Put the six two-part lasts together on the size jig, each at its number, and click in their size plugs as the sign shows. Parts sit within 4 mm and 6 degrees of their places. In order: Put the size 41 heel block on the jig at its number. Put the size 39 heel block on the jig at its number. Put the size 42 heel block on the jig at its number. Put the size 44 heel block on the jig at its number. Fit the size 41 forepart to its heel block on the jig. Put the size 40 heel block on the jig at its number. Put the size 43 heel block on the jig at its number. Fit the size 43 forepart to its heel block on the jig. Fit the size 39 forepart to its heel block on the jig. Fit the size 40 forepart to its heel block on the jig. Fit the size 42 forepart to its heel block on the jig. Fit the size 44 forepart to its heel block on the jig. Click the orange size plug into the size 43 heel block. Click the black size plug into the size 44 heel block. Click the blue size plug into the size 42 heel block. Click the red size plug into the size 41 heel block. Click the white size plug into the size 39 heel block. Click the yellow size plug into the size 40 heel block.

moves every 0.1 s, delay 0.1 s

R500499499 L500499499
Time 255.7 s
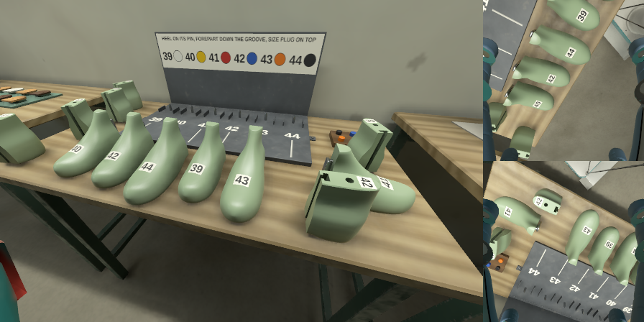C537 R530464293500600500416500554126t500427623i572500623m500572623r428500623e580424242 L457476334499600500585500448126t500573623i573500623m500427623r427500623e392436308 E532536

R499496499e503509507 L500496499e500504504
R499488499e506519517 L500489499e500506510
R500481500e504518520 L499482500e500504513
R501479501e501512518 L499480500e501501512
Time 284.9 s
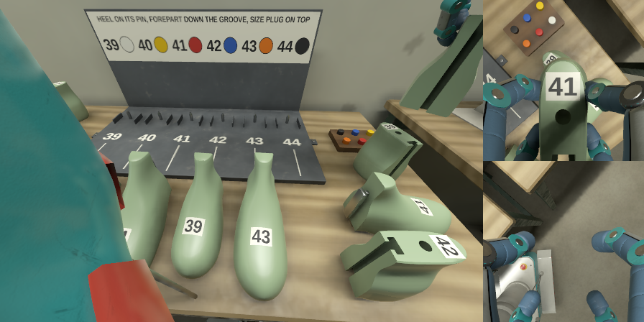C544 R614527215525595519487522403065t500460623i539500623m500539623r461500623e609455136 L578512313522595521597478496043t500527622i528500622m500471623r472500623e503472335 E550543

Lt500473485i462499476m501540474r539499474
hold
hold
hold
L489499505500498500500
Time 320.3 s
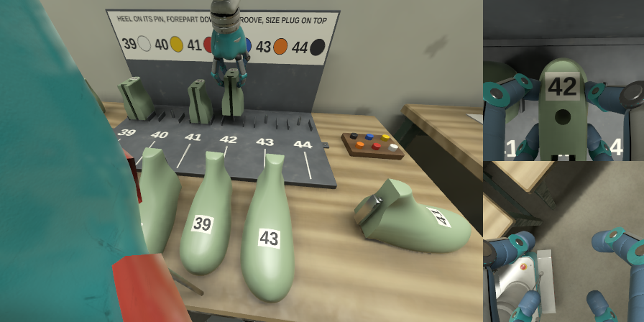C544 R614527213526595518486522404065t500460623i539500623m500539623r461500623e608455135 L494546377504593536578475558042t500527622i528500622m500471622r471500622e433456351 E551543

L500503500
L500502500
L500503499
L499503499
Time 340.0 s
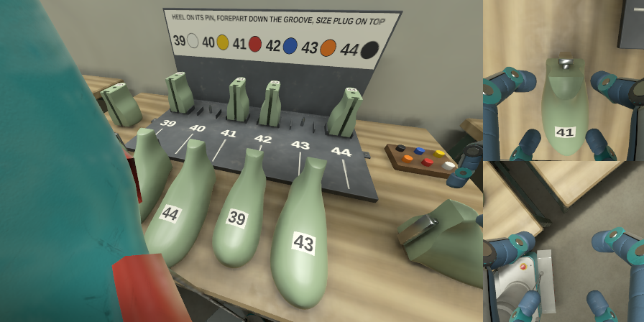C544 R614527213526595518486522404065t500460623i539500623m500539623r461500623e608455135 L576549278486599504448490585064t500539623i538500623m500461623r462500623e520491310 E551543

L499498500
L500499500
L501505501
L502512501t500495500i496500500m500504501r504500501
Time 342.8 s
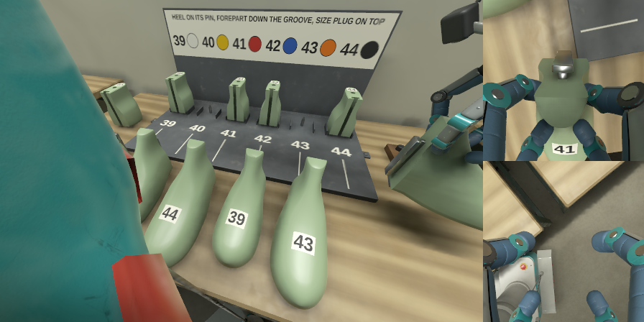C544 R614527213526595518486522404065t500460623i539500623m500539623r461500623e608455135 L565537302489599507479491597033t500525622i528500622m500478622r479500621e507484331 E551543

L474487540499518499500
L472487539499517499500
L471487539500518499500
L470487537500518500500
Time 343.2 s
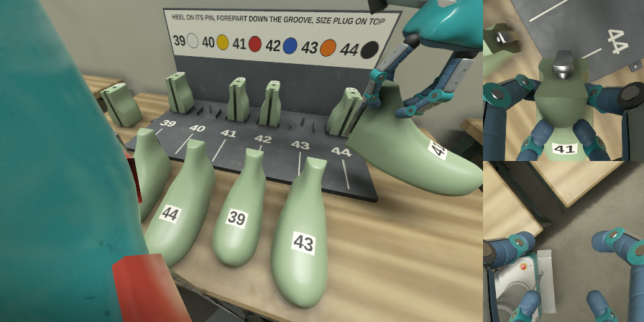C544 R614527213526595518486522404065t500460623i539500623m500539623r461500623e608455135 L555533317492599508502492600033t500525622i528500622m500478622r479500621e491480343 E551543

L470487536499517500500
L468487535499518499500i460501473m501533477r532501478
L467487534499518499500i460501473m501533477r532501478
L466487533499518500500i460501473m501533477r532501478
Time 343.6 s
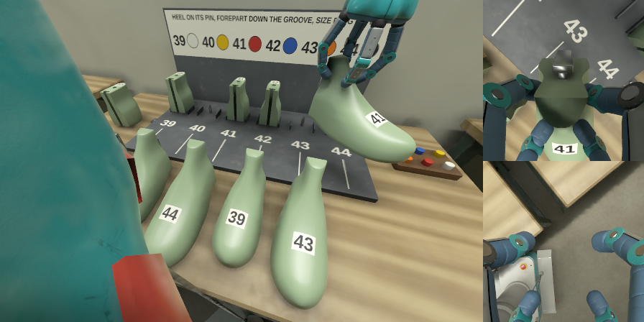C544 R614527213526595518486522404065t500460623i539500623m500539623r461500623e608455135 L539528335495599509533493594033t500525622i528500622m500478622r479500621e473475352 E551543

L466487532499517500500i460501473m501533477r532501478
L464487531499518499500i460501473m501533477r532501478
L463487530499518499500i460501473m502533477r532501478
L460487529499518500500i460501473m502533477r532501478
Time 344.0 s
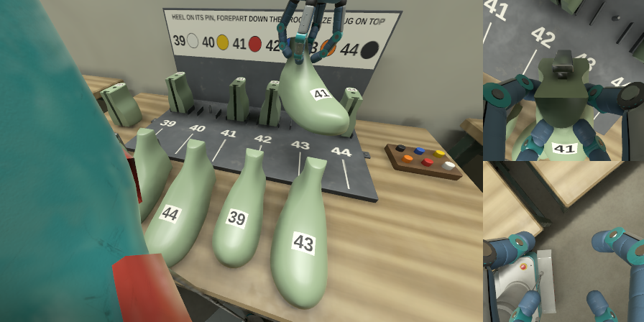C544 R614527213526595518486522404065t500460623i539500623m500539623r461500623e608455135 L526524348498600509554494584033t500525622i528500622m500478622r479500621e453471355 E551543

L461487527499517500500i460501473m502533477r532501478
L460488527499517500500i460501473m502532477r532501478
L458490527499518500500i460501473m502532477r532501478
L458496524499518500500i460501473m502532477r532501478
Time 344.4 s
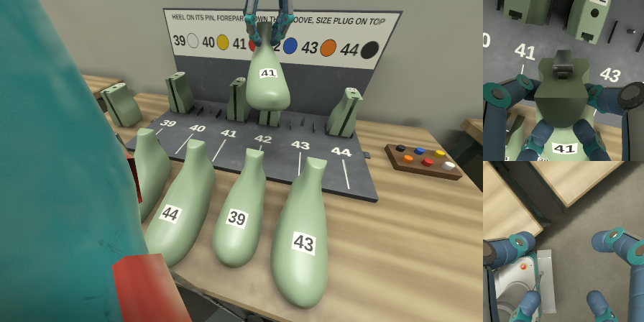C544 R614527213526595518486522404065t500460623i539500623m500539623r461500623e608455135 L508519360500600508575495566033t500525622i528500622m500478622r479500621e434465353 E551543

L461504521500516500500i460501473m502532477r532501478
L474513514500511500500i460501473m502532477r532502478
L487517506i460501473m502532477r532502478
L496511502499501501500i460501473m502532477r532502478
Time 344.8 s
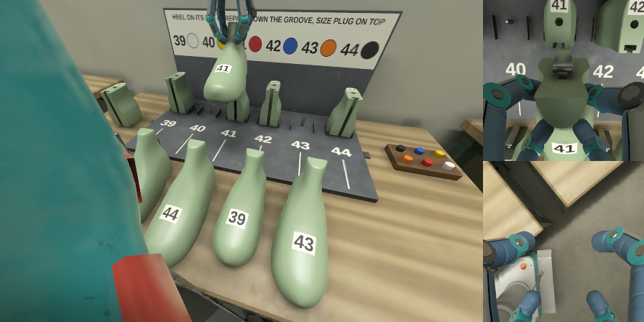C544 R614527213526595518486522404065t500460623i539500623m500539623r461500623e608455135 L494524368501600507587495550033t500525622i528500622m500479622r479500621e423463349 E551543

Li460502473m502532477r532502478
L499498499i460502473m502532477r532502478
L499497498500500500500i460502473m502532477r532502478
Li460502473m502532477r532502478
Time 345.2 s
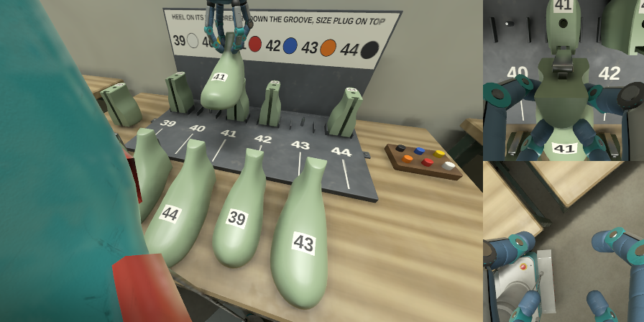C544 R614527213526595518486522404065t500460623i539500623m500539623r461500623e608455135 L494526368500600507587496549033t500525622i528500622m500479622r479500621e423463349 E551543

L500498499i460502473m502532477r532502478
L500500499500501501500i460502472m502532477r532502478
L499502498i460502472m502532477r532502478
L499502498i460502472m502532477r532502478
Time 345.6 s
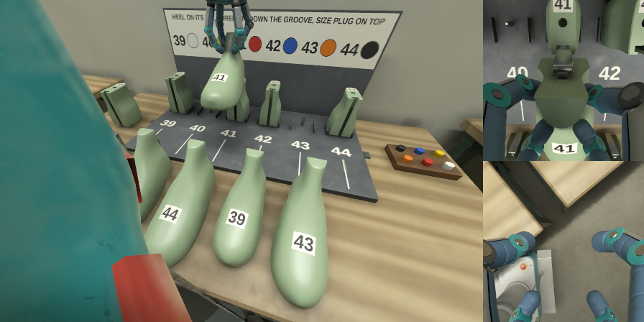C544 R614527213526595518486522404065t500460623i539500623m500539623r461500623e608455135 L494526368500600507587497549033t500525622i528500622m500479622r479500621e424464349 E551543

L499502498i460502472m503532477r532502478
L499503499i460502472m503532477r532502478
L500503500i460502472m503532477r532502478
L500503500i460502472m503532477r532502478
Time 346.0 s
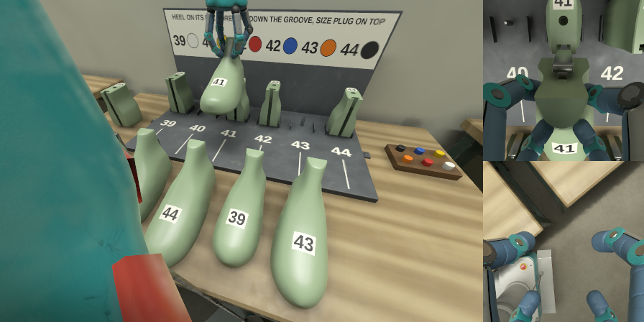C544 R614527213526595518486522404065t500460623i539500623m500539623r461500623e608455135 L494529368500600507587497549033t500525622i528500622m500479622r479500621e424465350 E551543

L500503500i460502472m503532477r532502478
L500503500i460502472m503532477r532502478
L500502500i460502472m503532477r531502478
L499503500500500501500i460502472m503532477r531502478
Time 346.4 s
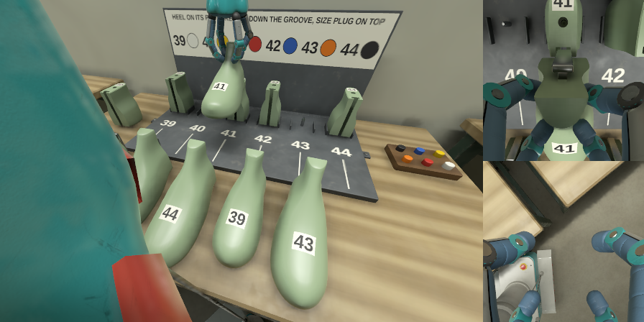C544 R614527213526595518486522404065t500460623i539500623m500539623r461500623e608455135 L494531368500600507587497549033t500525622i528500622m500479622r479500621e424466350 E551543

L499503500i460502472m503532478r531502479
L499503499i460502472m503532478r531502479
L499503499i460502472m503532478r531502479
L499503499i460502472m503532478r531502479
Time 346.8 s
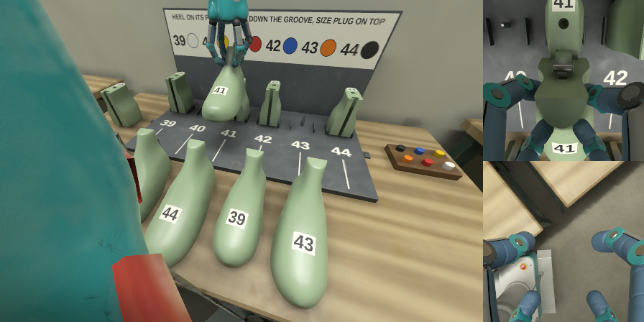C544 R614527213526595518486522404065t500460623i539500623m500539623r461500623e608455135 L494534368499600508587497549033t500525622i528500622m500479622r479500621e425467350 E551543

L500502499i460502472m503532478r531502479
L500500499i460502472m503532478r531502479
Li460502472m503532478r531502479
Li460502472m503532478r531502479
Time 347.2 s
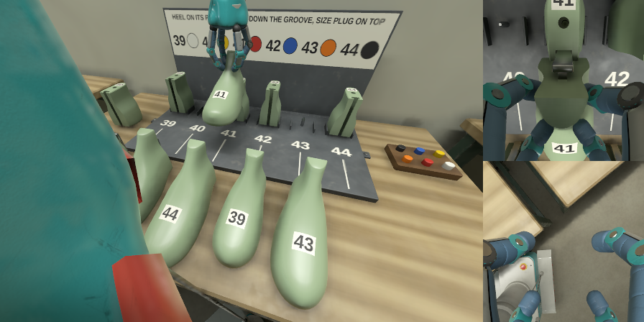C544 R614527213526595518486522404065t500460623i539500623m500539623r461500623e608455135 L494535368499600508587497549033t500525622i528500622m500479622r479500621e425467350 E551543

Li460502472m503532478r531502479
L500499500i460502472m503532478r531502479
L500505500i460502472m503532478r531502479
L499512500i460502472m503532478r531502479
L499517500499499500500i460502472m503532478r531502479
L499520500i460502472m503532478r531502479
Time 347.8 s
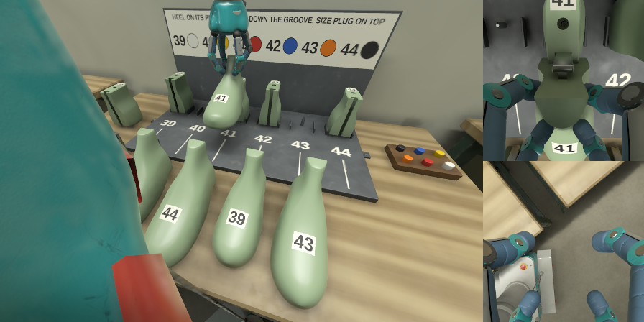C544 R614527213526595518486522404065t500460623i539500623m500539623r461500623e608455135 L494541368499600507587497549033t500525622i528500622m500479622r479500621e426470351 E551543

L499522499i460502472m503532478r531502479e504508501
L499522499i460502472m503532478r531502479e504507501
L500520500i460502471m503532478r531503479
L499519499i460502471m503532478r531503479
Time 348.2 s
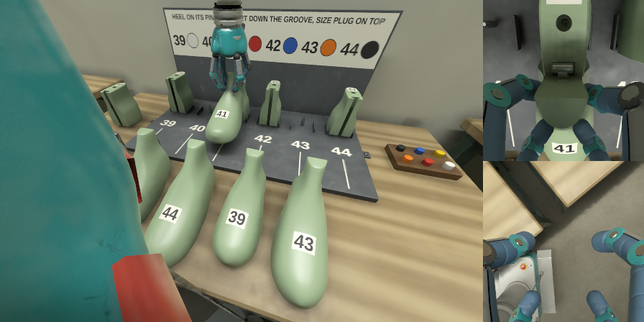C544 R614527213526595518486522404065t500460623i539500623m500539623r461500623e608455135 L494551368499600507587497549033t500525622i528500622m500479622r479500621e427474351 E551543

L500515499i460502471m503532478r531503479
L499509499i460502471m503532478r531503479
L500503499i460502471m503532478r531503479
L500499499i460502471m503531478r531503479
